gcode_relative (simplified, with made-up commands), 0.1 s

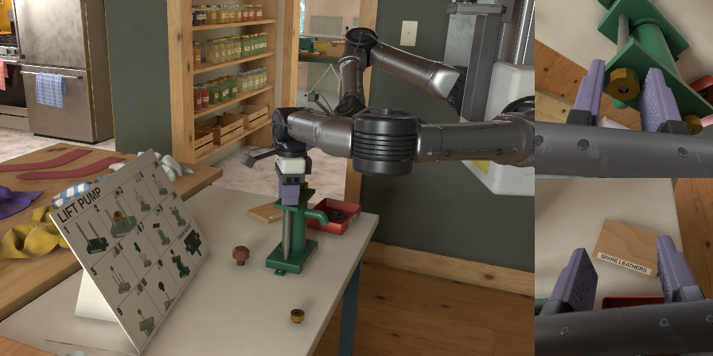R 494 -213 213, 75 -25 -62, -32 -95 0, 57. L 533 109 177, 0 0 -100, 20 -98 0, 35. Base. Camera 534 1226 617, 4 -94 -33, -100 -5 3

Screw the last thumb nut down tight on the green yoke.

T2 G91 G1 X-0.4 Y-0.2 Z-0.5 A0.0 B0.0 C12.5 S35.0
